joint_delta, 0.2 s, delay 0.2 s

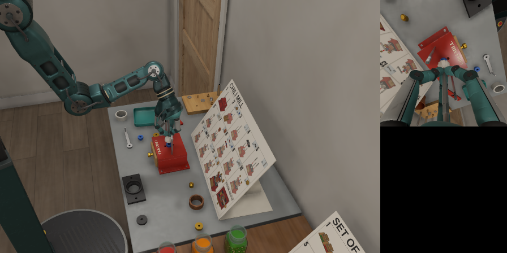R joints 17 13 98 -35 -90 -124, 442 -180 133, -1 0 -100, -17 99 0, 1, tips 0 -9 152, 9 5 152, -7 4 152. Torso joints 812. Base. Camera -74 -985 1025, 45 59 -67, 81 -59 3

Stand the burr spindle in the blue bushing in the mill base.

R499495490498514510514t501519489i475484480m524488482 B500500500
